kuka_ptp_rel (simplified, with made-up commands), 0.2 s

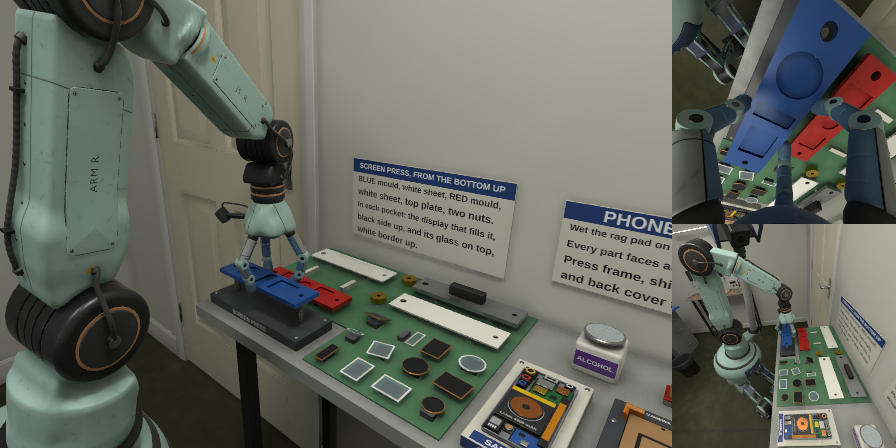R joints -44 -9 130 -11 51 17, 227 204 64, 0 -1 -100, 84 55 -1, 71, tips 0 -48 147, 35 21 146, -35 21 146. Torso joints 106. Base. Camera 147 -530 422, 25 91 -33, 96 -27 0

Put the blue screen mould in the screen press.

PTP_REL {A1 0.17, A2 0.44, A3 0.33, A4 -0.06, A5 -0.85, A6 0.06}
GRIP(55.3)
